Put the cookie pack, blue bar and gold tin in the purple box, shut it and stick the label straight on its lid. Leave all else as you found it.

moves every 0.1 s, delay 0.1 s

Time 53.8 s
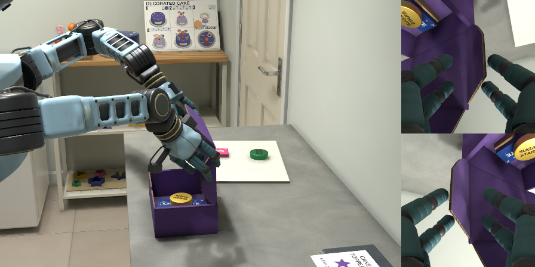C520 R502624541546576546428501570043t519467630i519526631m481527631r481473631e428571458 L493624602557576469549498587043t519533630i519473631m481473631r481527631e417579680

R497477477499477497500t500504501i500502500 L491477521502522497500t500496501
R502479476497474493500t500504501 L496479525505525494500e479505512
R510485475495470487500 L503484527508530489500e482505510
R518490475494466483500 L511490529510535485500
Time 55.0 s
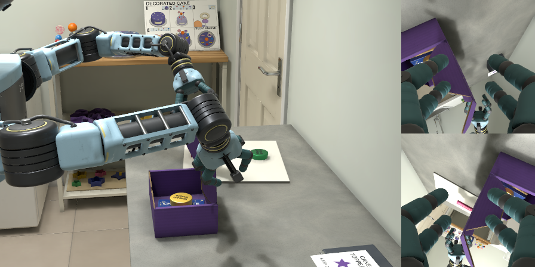C520 R514620530516572567416546471043t519470631i519530631m481530631r481471631e434584460 L502620616535572440589454496044t519530631i519470631m481470631r481530631e412585684

R500511514 L504511487506520490500
hold
hold
R498499501500499499500
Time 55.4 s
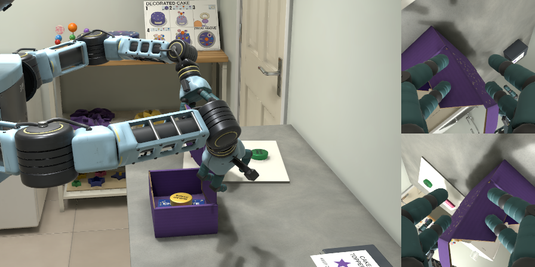C520 R515624535510573568431554453043t519470631i519530631m481530631r481471631e439586465 L503624613529573438580446474044t519530631i519470631m481470631r481530631e418587681

hold
hold
L499500498
R498499506 L499499493
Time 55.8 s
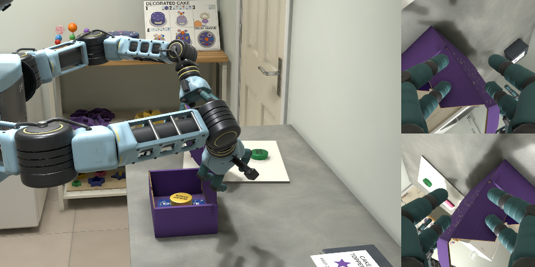C520 R515624535510572568431555452043t519470631i519530631m481530631r481471631e439586465 L503624612529573438580446474044t519530631i519470631m481470631r481530631e418587681

R496498512 L498499487
R494498517 L498498482
R493499519 L497499480
R491499519 L495499479
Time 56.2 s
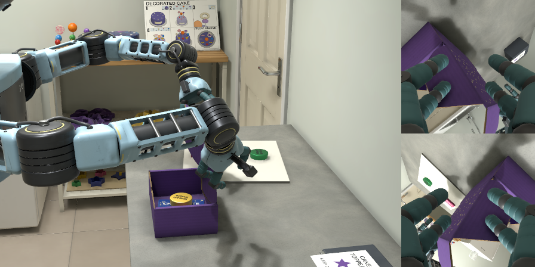C520 R514624538510573568431555452043t519470631i519530631m481530631r481471631e439586466 L503624609529573438580446474044t519530631i519470631m481470631r481530631e419587680

R489500519 L494500479e505493495
R487500518 L491500479500500499500e504494496
R485500517 L488500481
R481501512500499499500 L484501485
